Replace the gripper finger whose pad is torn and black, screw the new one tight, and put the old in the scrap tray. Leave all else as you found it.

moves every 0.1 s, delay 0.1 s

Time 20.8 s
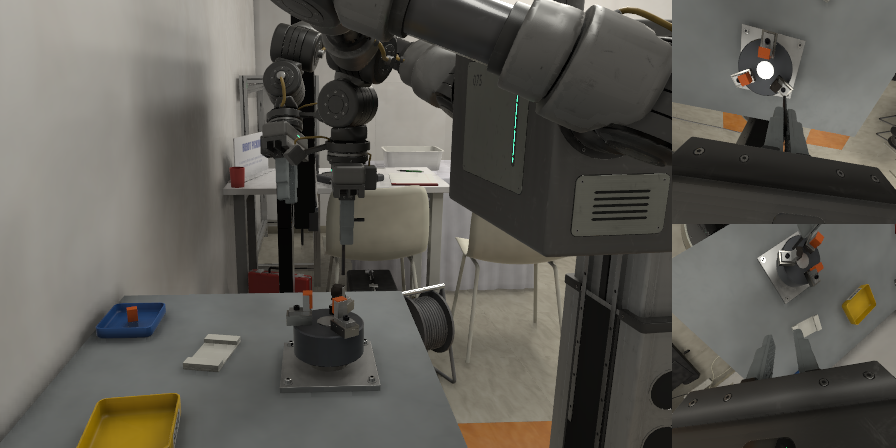C514 R476553505504592462462466414026e499470585 L502563473499600500496500600004e492470417

R493513530514551486500e496499496 L500505501500500500500
R495513531513552488500e496497494
R495512530513552490500e496497494
R494512528513552493500e495498494
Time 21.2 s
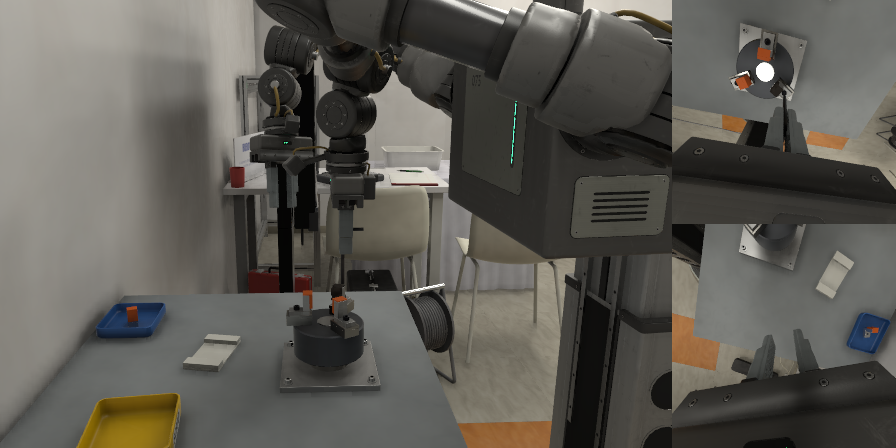C514 R473558516502597478411492455026e497471584 L502566472499600500496500600004e491472417

R493513528513552494500e494499493
R494511526512548497500
R495509523510541498500
R497506516507529500500
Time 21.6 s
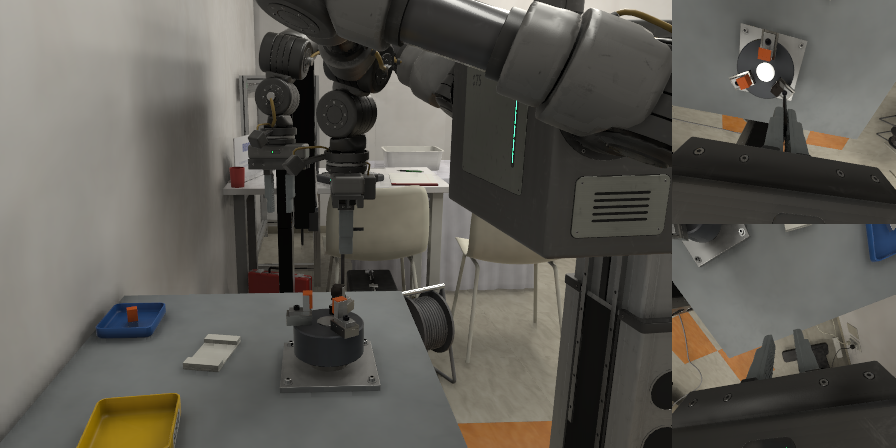C514 R470562527500600494402502522026e495471582 L501566472499600500496500600004e491472417

R499503508504515500500
hold
hold
hold
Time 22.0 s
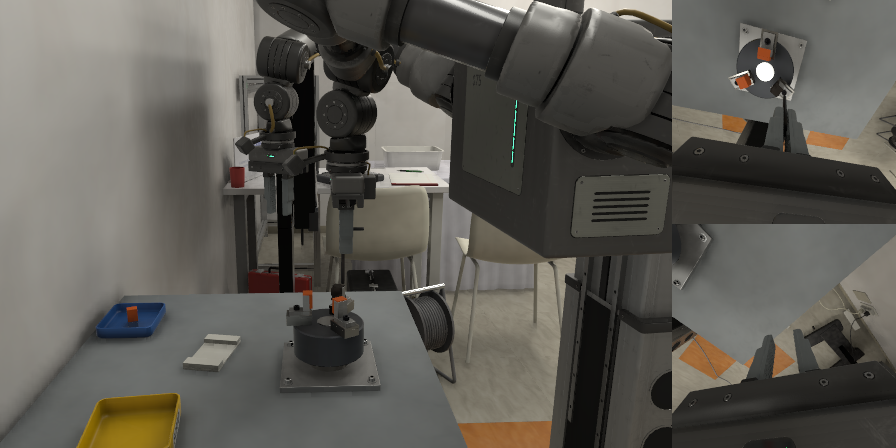C514 R469564531500600500411500546026e494471581 L502566472499600500496500600004e491472417

hold
L501505500
L501510500
L501512500
L500510500
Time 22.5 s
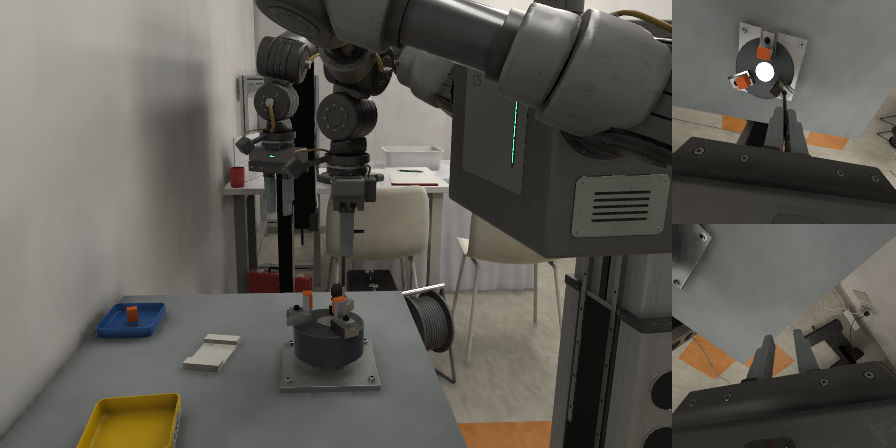C514 R470564531500600500411500546026e494471581 L502568472499600500496500600004e491473417

L500508500
L500507500
L500505499
L500503500
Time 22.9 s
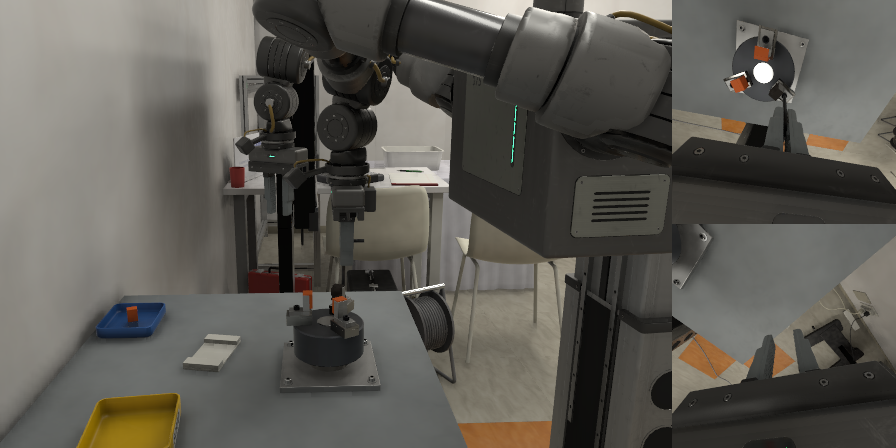C514 R469564531500600500411500546026e494471581 L502571472499600500496500600004e490475418

hold
hold
L500501501500475500500
L499501502500450500500
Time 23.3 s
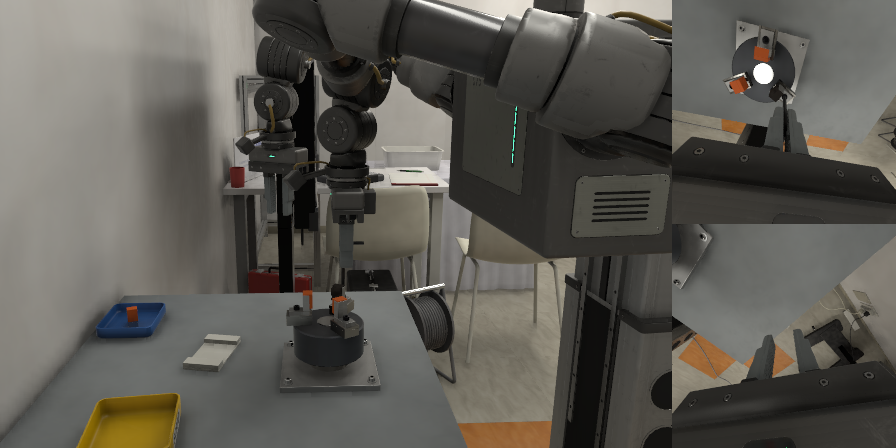C514 R469564531500600500411500546026e494471581 L502572472499600500494500600004e490476418

L499501502500434499500
L498501502501432500500e498506499
L498501501501432500500e500501500
L498501501500432500500
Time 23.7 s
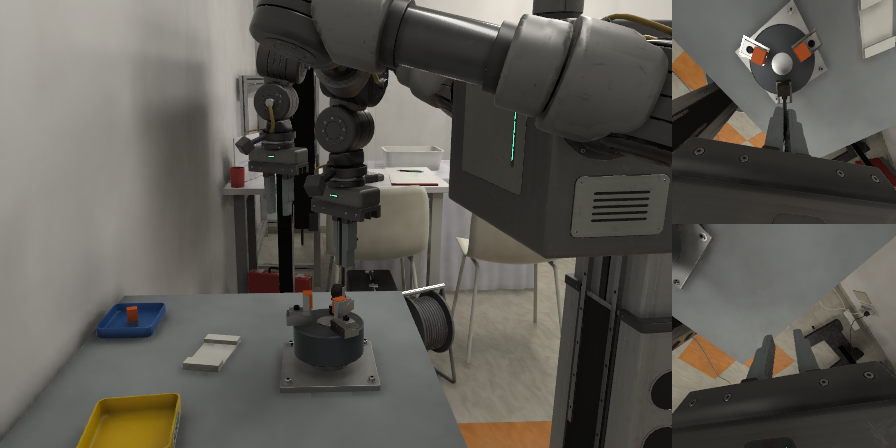C514 R469564531500600500411500546026e494471581 L501572473500600500422500562004e489479418

L498501501500433500500e500501500
L498501500500433500500e500500500
L498501499500433500500
L498501499500432500500e499501498
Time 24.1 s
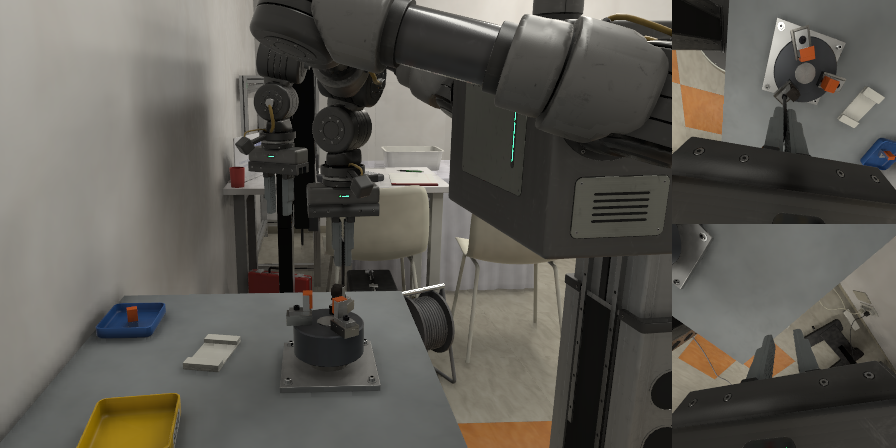C514 R469564531500600500411500546026e494471581 L500572473500600500402500478004e489479418

L498501498500432500500e499500497
L499501498500433500500e499500497
L499501497500433500500e499500497
L500501497500433499500
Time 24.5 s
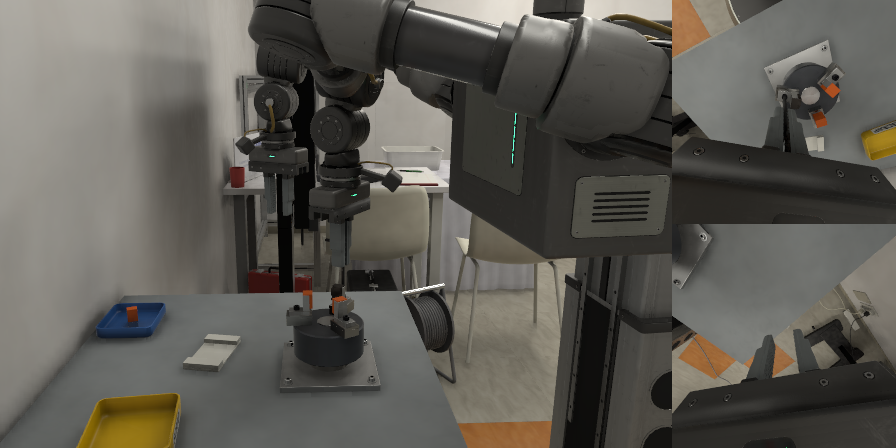C514 R470564531500600500411500546026e494471581 L499572473500600500456500410004e489480417

L501501497500433499500e499501497
L501501498500433500500e500498499
L502501498500432500500
L502501498500432500500e500500499
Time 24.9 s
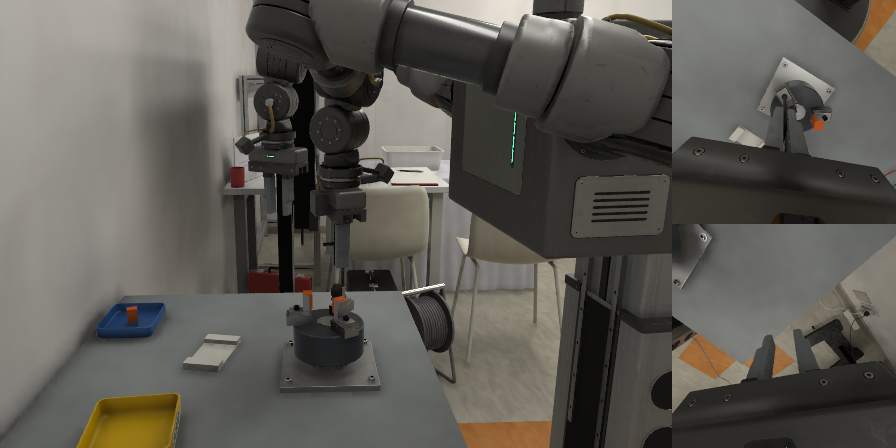C514 R469564531500600500411500546026e494471581 L499572472500600501543501410004e488480416

L502501499500433499500e500498498
L503501499500433499500
L503501500500433499500e500499500
L503501500500432500500e500499500
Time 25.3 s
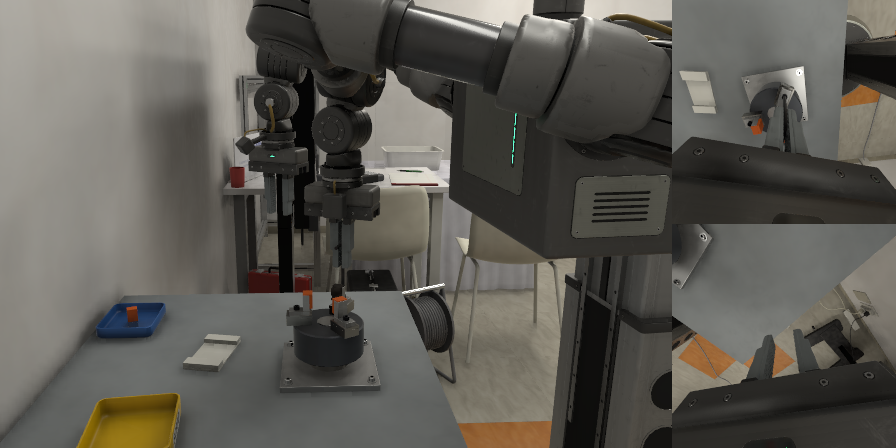C514 R469564531500600500411500546026e494471581 L500572471500600500597500477004e488480415

L503501501500433500500
L503500501500437500500
L502497501501457499500
L501495500501485499500
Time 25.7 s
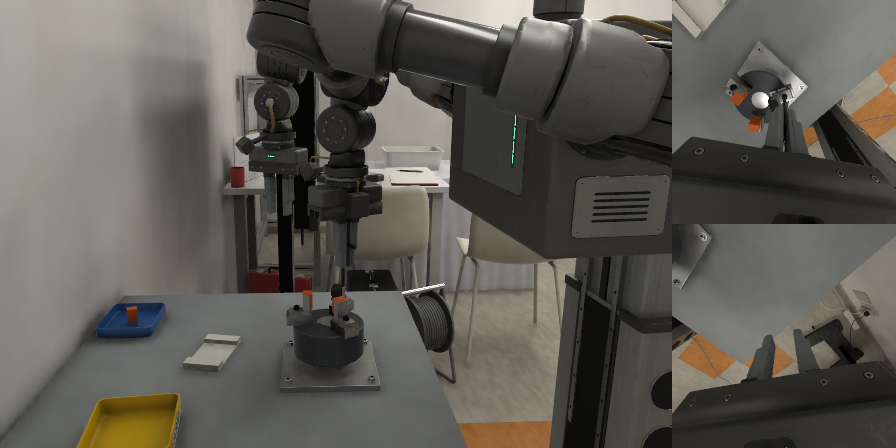C514 R469564531500600500411500546026e494471581 L501572471499600500581501558004e488481416

L500494500501521500500
L499497499500548500500
L498499499500563500500
L497500500500566500500
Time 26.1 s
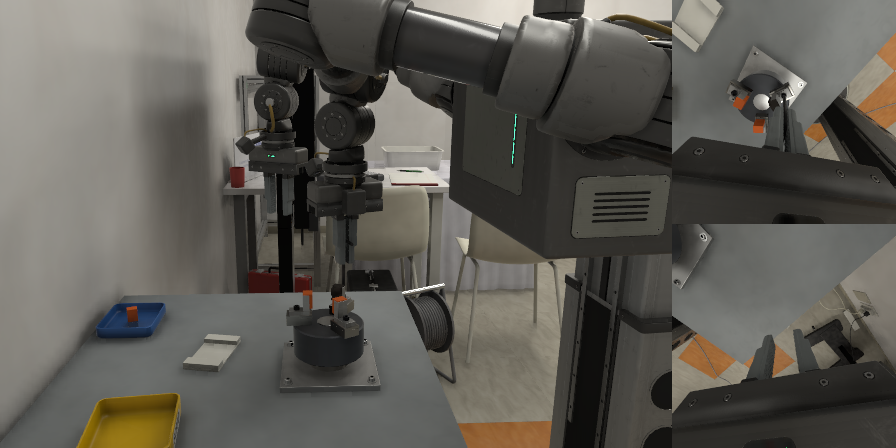C514 R470564531500600500411500546026e494471581 L501570471500600500596500529004e488480415

L497500500500567500500
L497500500500567501500
L498500501500567501500e505486503
L499499502500567500500
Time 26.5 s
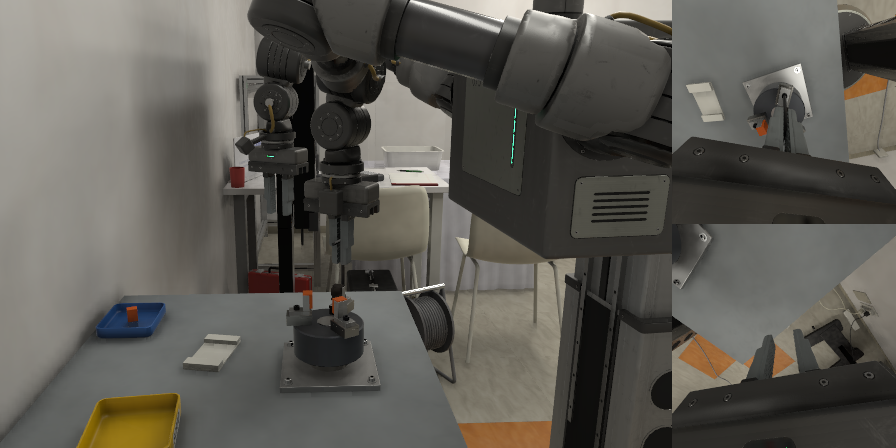C514 R469564531500600500411500546026e494471581 L500570471500600500583500444004e489477416

L499499502500568500500
L499500502500568500500e507486505
L500500502500568500500
L501499502500567500500
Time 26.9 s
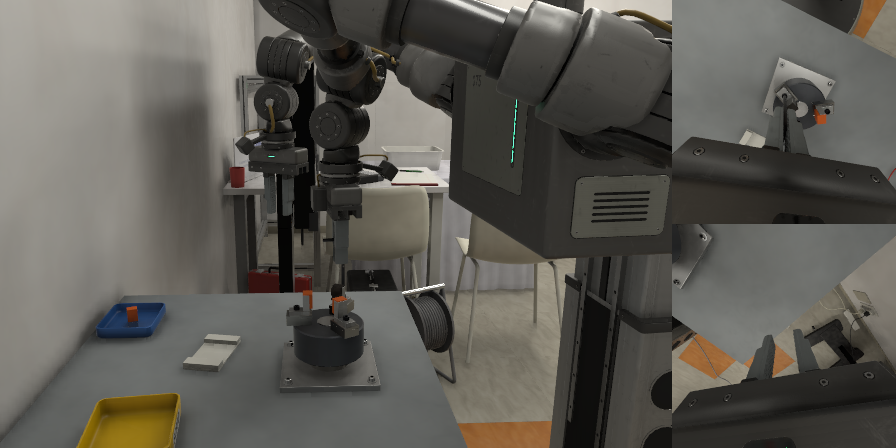C514 R469564531500600500411500546026e494471581 L499570472500600500507500400004e492471418

L501499502501566500500
L501500502500566500500e508486507
L501500501500567500500e505492506
L502500501500567500500
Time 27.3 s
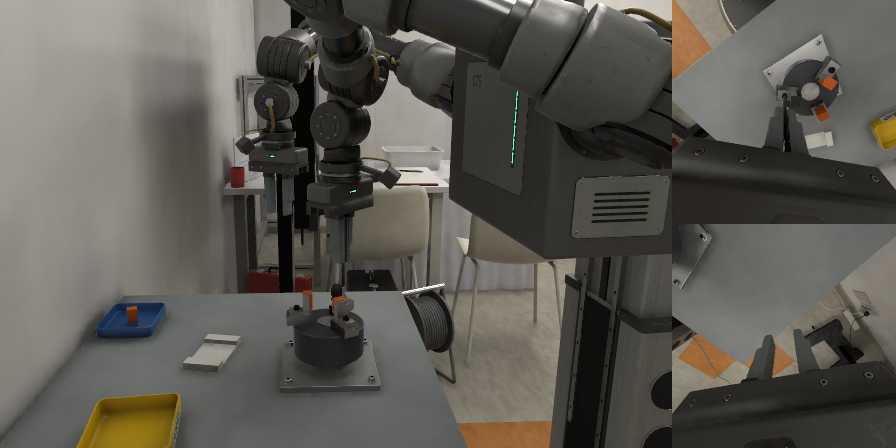C514 R469564531500600500411500546026e494471581 L500570473500600500427500432004e495467421

L503500501500567500500e499503500
L503500500500567500500
L503500500500567500500e499502499
L502499499500567500500e499501499
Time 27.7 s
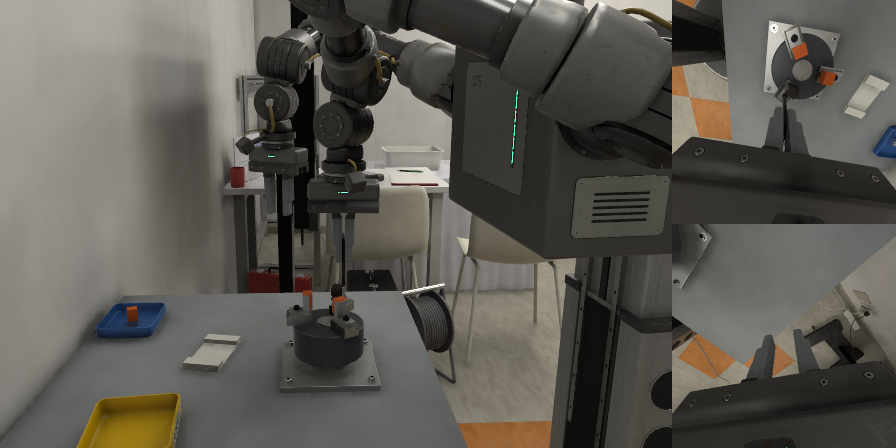C514 R469564531500600500411500546026e494471581 L501570473500600500401500514004e495466422

L502500499500568500500
L502500498500567500500e499500498
L502500497500567500500
L502500498500562500500
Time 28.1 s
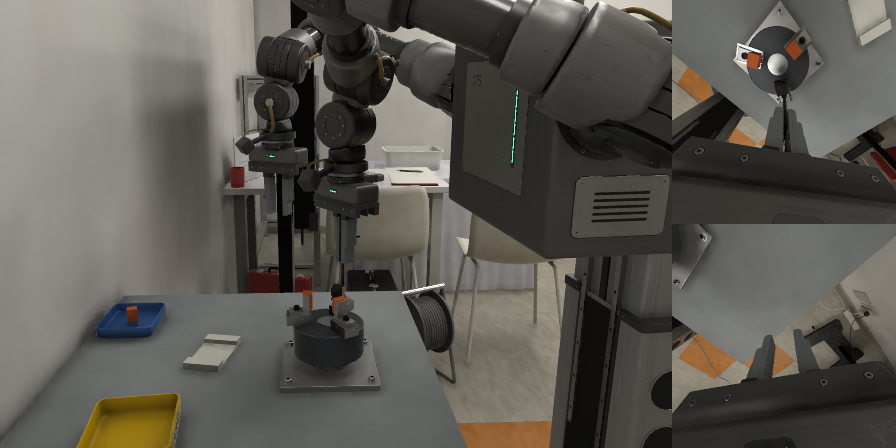C514 R469564531500600500411500546026e494471581 L501570473499600500449500586004e496465422

L500503498500542500500
L500506499500519500500
hold
hold
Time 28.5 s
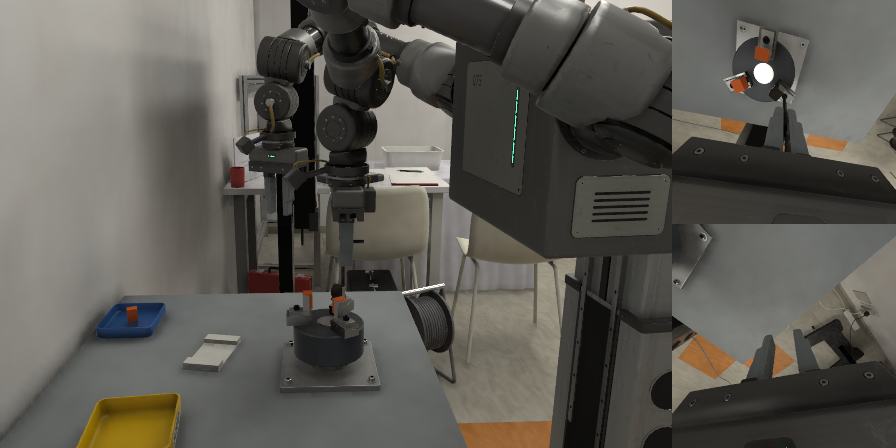C514 R470564531500600500411500546026e494471581 L502571472499600500496500600004e496464422

hold
hold
L500501501500475500500
L500501502500450500500
L499501502500434499500
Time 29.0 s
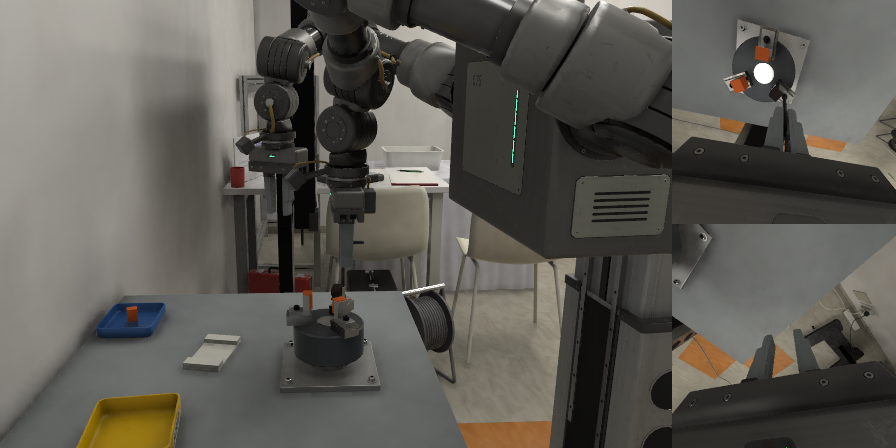C514 R470564531500600500411500546026e494471581 L502572472499600500487500599004e496465422

L498501502500433499500
L498501501501433500500
L498501501500432500500
L498501500500432500500
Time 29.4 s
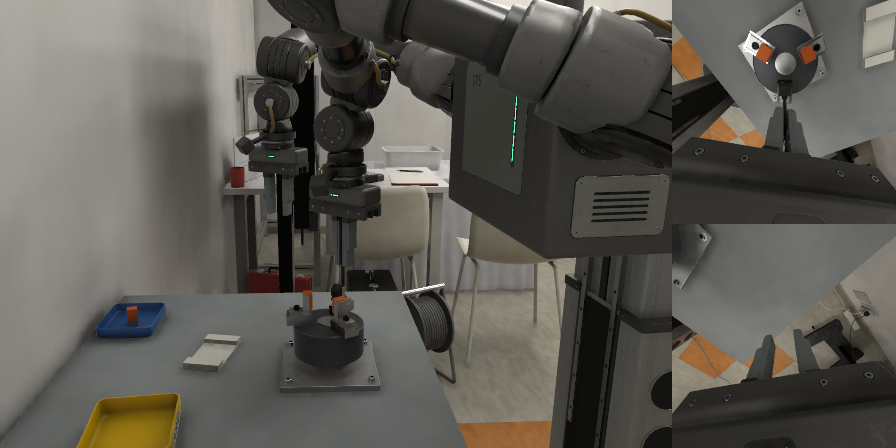C514 R469564531500600500411500546026e494471581 L501572473500600499416500554004e493471421

L498501500500432500500
L498501499500432500500
L498501499500432500500
L498501498500432500500
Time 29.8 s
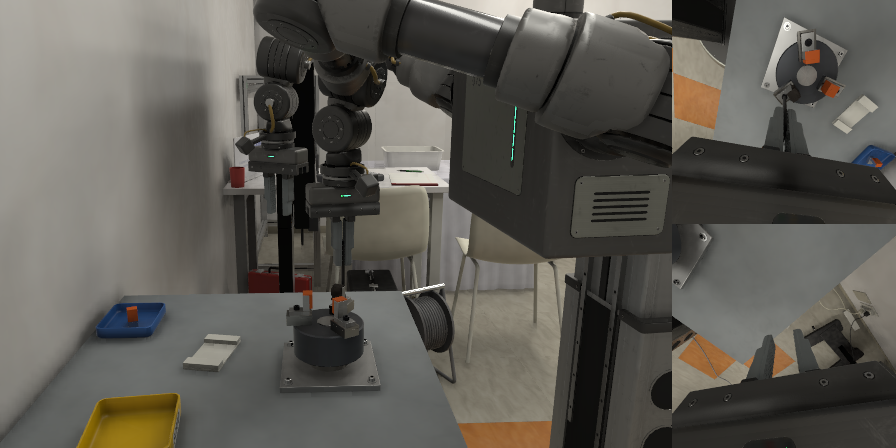C514 R469564531500600500411500546026e494471581 L500571473500600500405500468004e490477419

L499501498500432500500e496508495
L499501497500432500500e499499496
L500501497500432500500
L501501497500432500500e500498497
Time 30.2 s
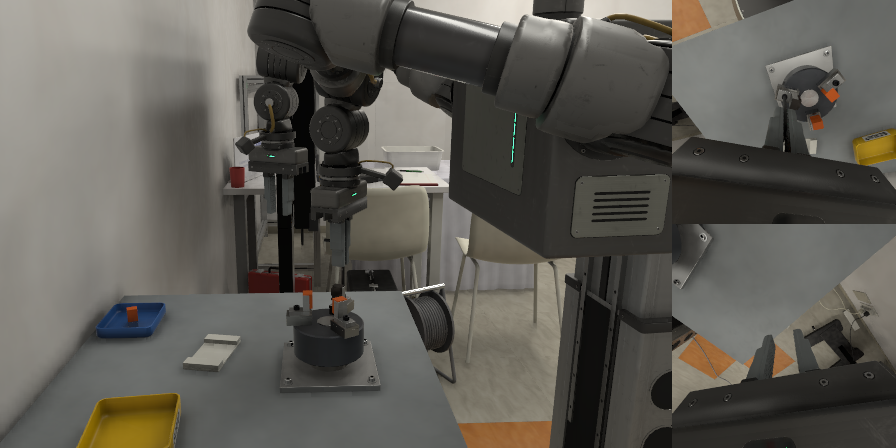C514 R469564531500600500411500546026e494471581 L499571472500600500466500406004e489480417

L501501497500432500500e500498498
L502501498500433499500
L502501498500432499500e500499499
L502501498500433499500
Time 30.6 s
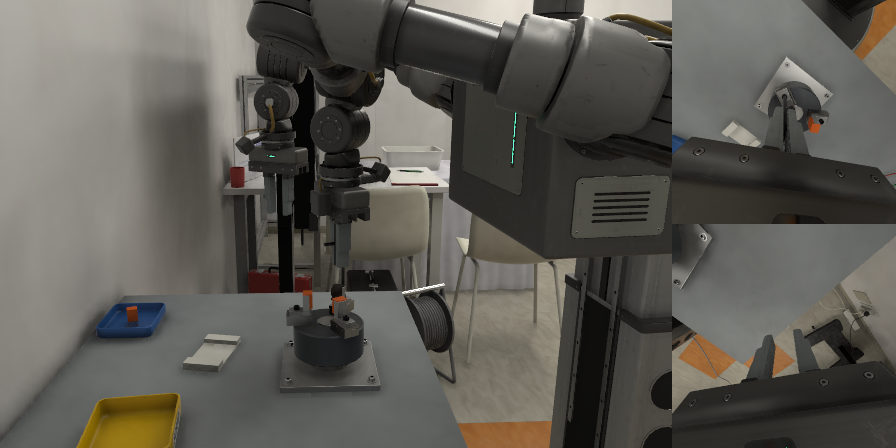C514 R470564531500600500411500546026e494471581 L500571471500600501553501415004e488480416

L503501499500432500500e499502499
R500500500 L503501500500433500500e500499500
L503501500500432499500e501498502
L503501501500432499500
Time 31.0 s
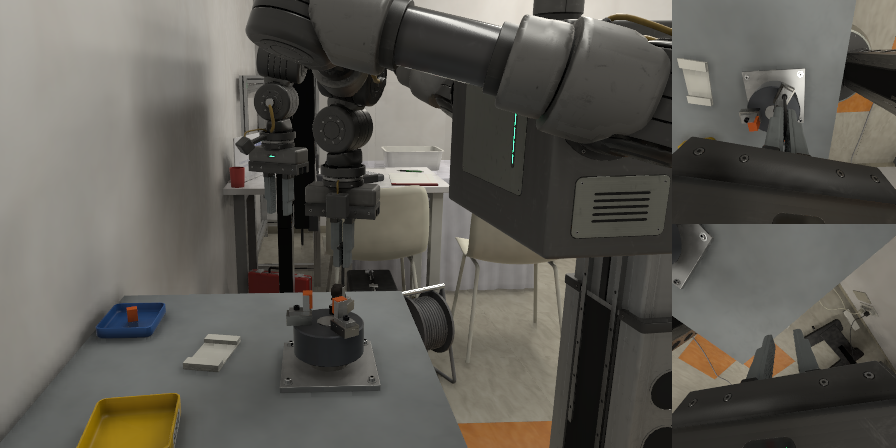C514 R470564531500600500411500546026e494471581 L500571471499600500599501488004e488479416

L503500501500437500500
L502497501500458500500
L501495500501485500500e498505497
L500494500501521500500
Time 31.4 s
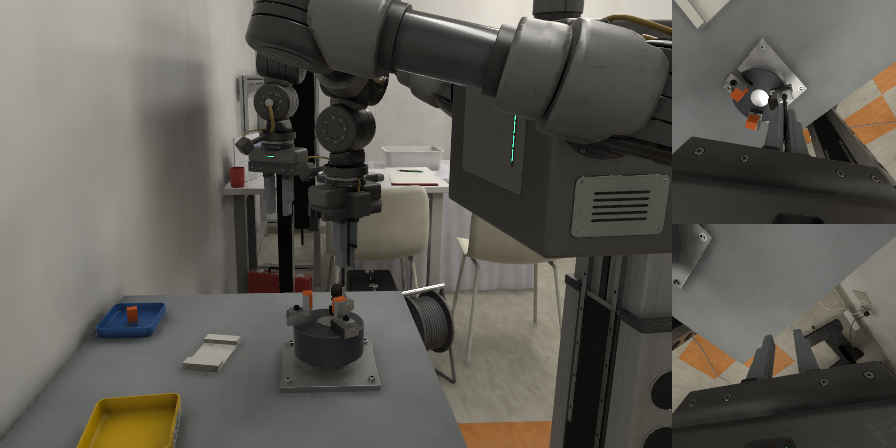C514 R469564531500600500411500546026e494471581 L501571471499600500578501562004e488481416

L499497499501548500500
L497499499500564500500
L497500499500567500500
L497500500500567500500e505486503
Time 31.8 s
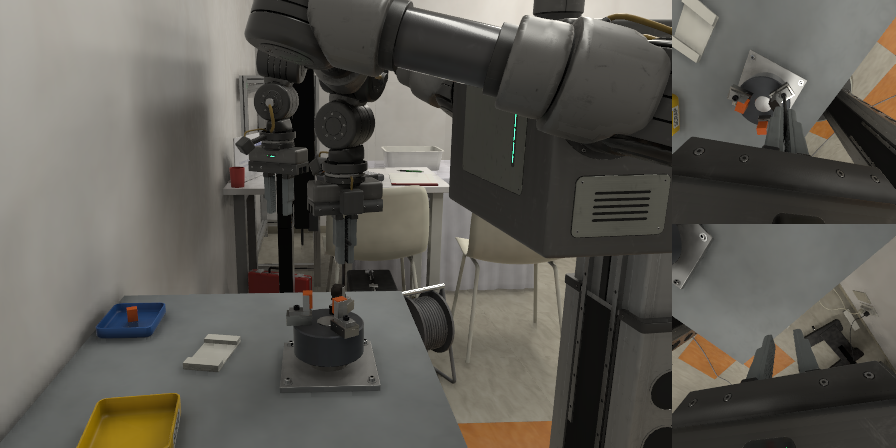C514 R469564531500600500411500546026e494471581 L501570471500600501598500518004e488480415

L498500500500567500500
L498499501500567501500
L499499502500567501500
L499500502500567500500
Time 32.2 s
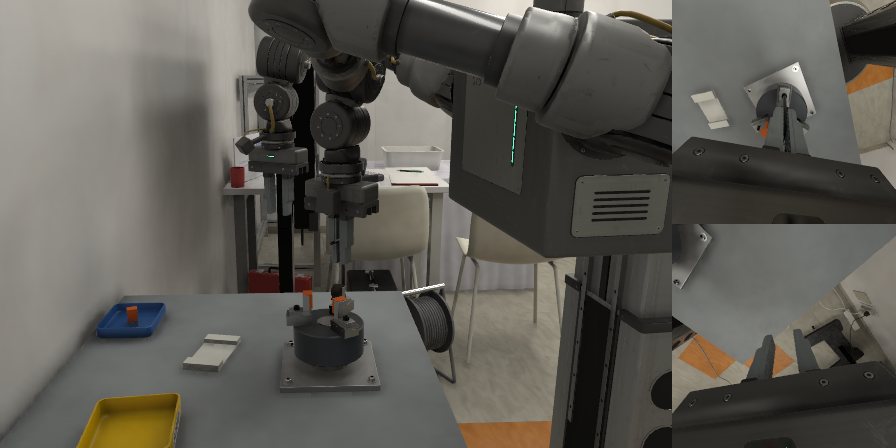C514 R469564531500600500411500546026e494471581 L500570471500600501576500435004e490475416

L499500502500567500500e507487506
L500500502500567500500
L501500502500567500500
L501500502500568500500e509485508
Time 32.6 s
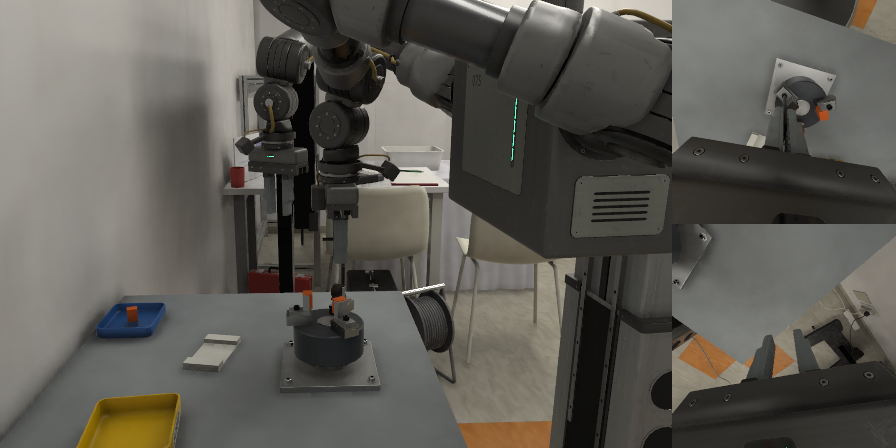C514 R469564531500600500411500546026e494471581 L499570472500600500497500400004e492470418

L501499502501568500500
L502499502501567500500e507490506
L502499501500567500500e502497502
L502500500500567500500e500501502
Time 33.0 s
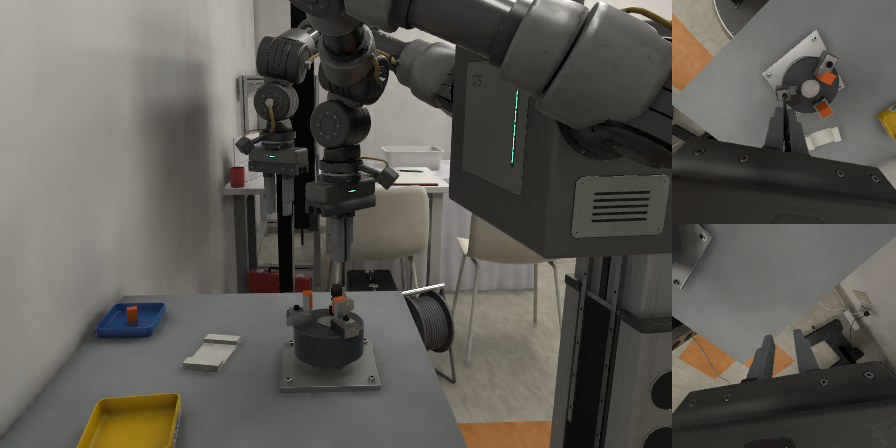C514 R469564531500600500411500546026e494471581 L500570473500600500420500440004e495465421

L502500500500567500500e499502500
L503500500500568500500
L503500500500568500500e499502499
L503500499500567500500
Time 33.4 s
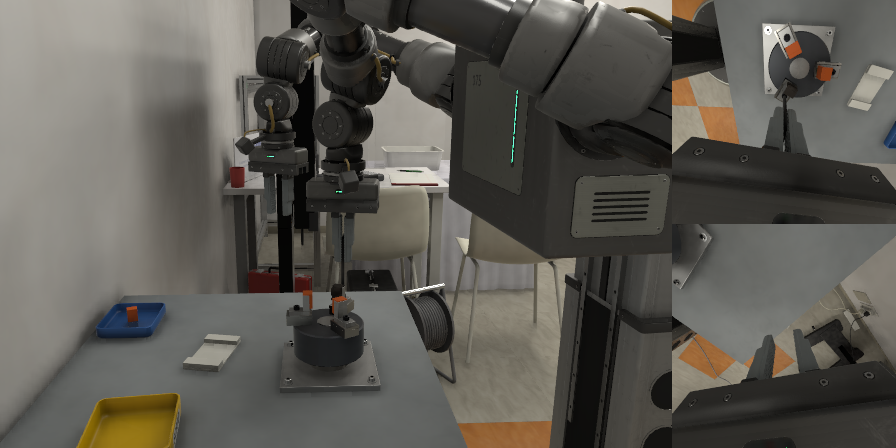C514 R469564531500600500411500546026e494471581 L501570473500600500403500525004e496465422

L502500498500567500500e500499498
L501499497500567500500
L501500497500563500500e497502496
L501503498500542500500
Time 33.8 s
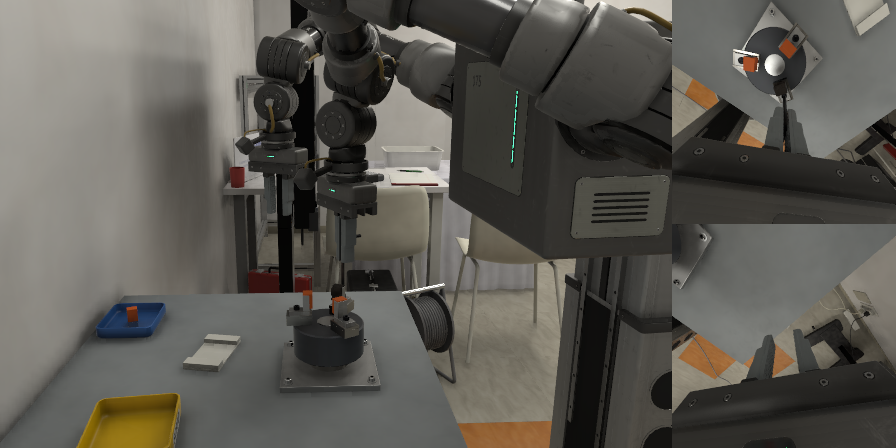C514 R469564531500600500411500546026e494471581 L501570473500600500459500591004e496464422

L501506499500519500500
L500505500500504500500
L500503500
hold
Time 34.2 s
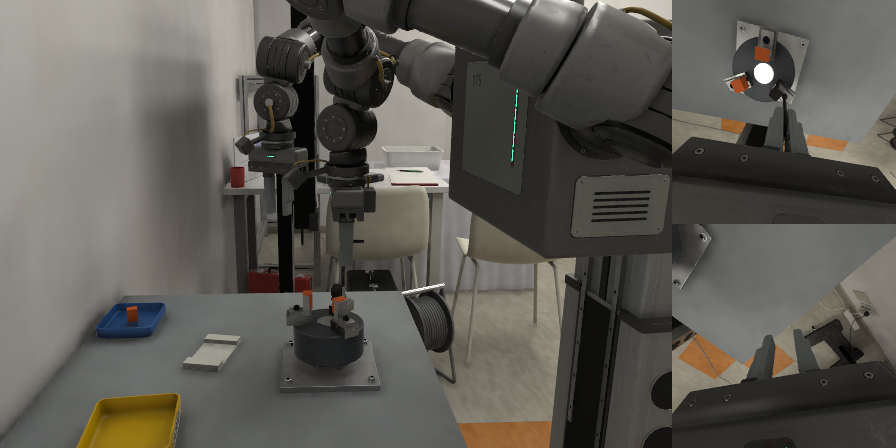C514 R469564531500600500411500546026e494471581 L502571472499600500496500600004e495466421

hold
hold
L500501501500475500500
L500501502500450500500
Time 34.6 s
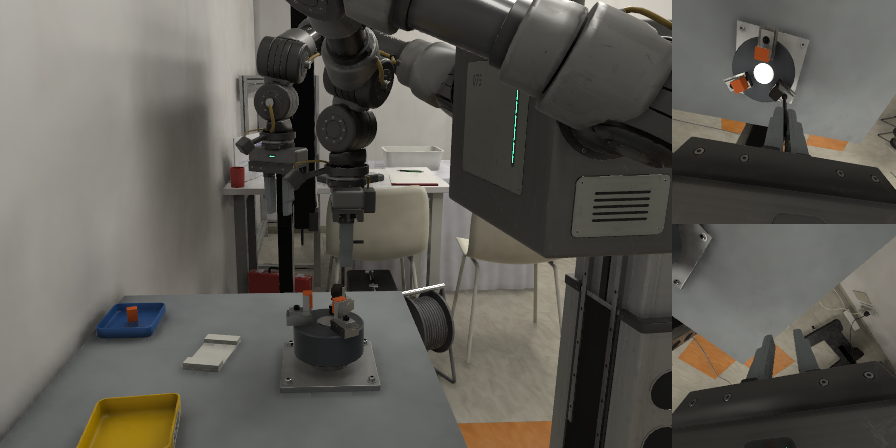C514 R469564531500600500411500546026e494471581 L502571472500600500496500600004e495466421

L499501502500434500500
L499501502500432500500
L498501501501432500500
L498501501501432500500
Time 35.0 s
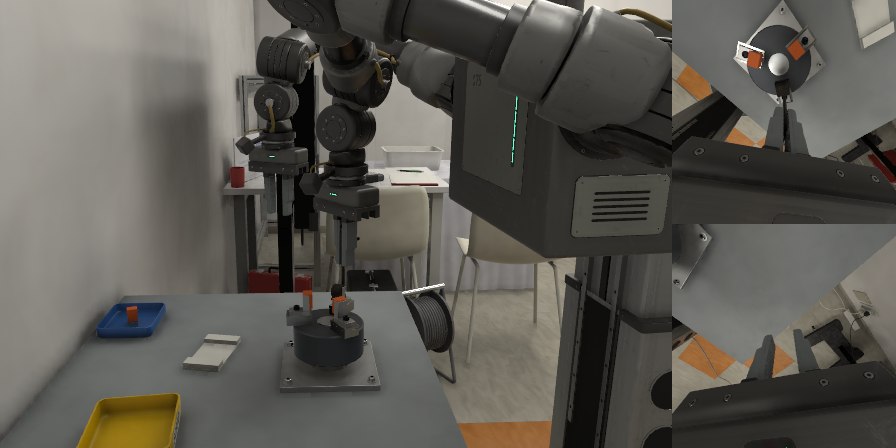C514 R469564531500600500411500546026e494471581 L501571473500600499430500571004e493471421

L498501500501432500500
L498501500500432499500
L498501499500432499500
L498501499500432500500
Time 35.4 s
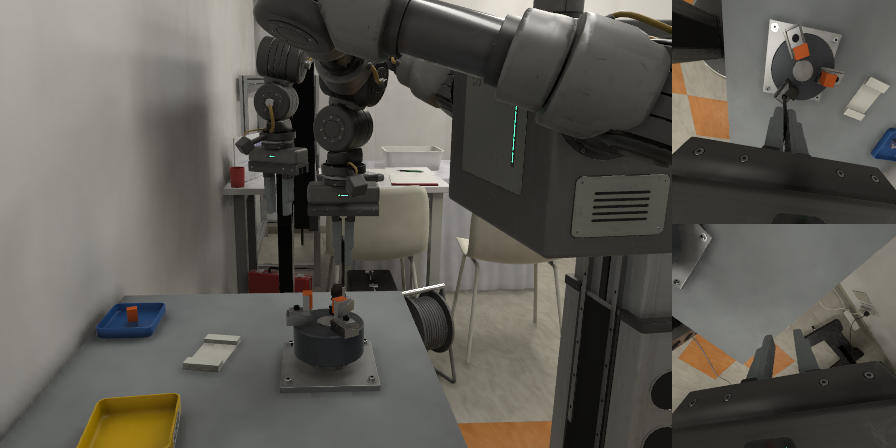C514 R469564531500600500411500546026e494471581 L500571473500600500401500490004e490477418

L498501498500432500500e498504497
L499501498500432500500e500498498
L499501497500432500500
L500501497500432500500e499501497
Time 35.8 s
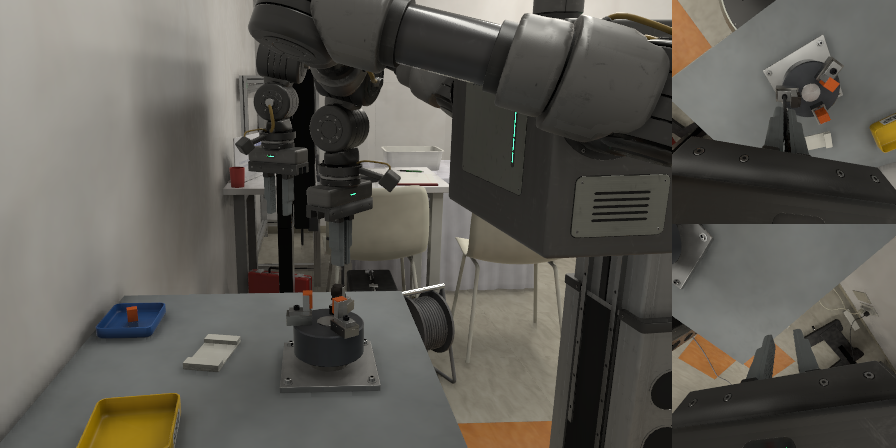C514 R469564531500600500411500546026e494471581 L499571473500600500446500416004e489479417

L500501497500432499500e499501497
L501501497500433499500e500500499
L502501498500433500500e500498499
L502501498500432500500
